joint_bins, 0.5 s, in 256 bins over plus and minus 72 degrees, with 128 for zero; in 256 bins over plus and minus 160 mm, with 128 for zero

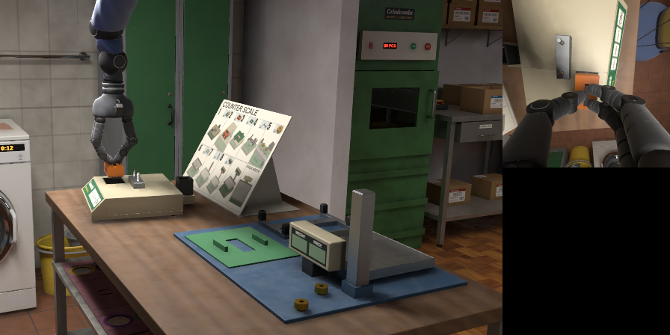R joints 100 -8 -123 90 -56 11 20, 666 230 130, -1 -2 -100, -98 20 1, 2, tips 0 -13 176, 15 12 177, -15 12 177. Torso joints 898. Base. Camera 45 -1461 493, 52 82 -21, 85 -53 3

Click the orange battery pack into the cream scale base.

127 127 128 127 128 128 128 0 128 128 128 128 128 128 128 128 128 128 128 128 128
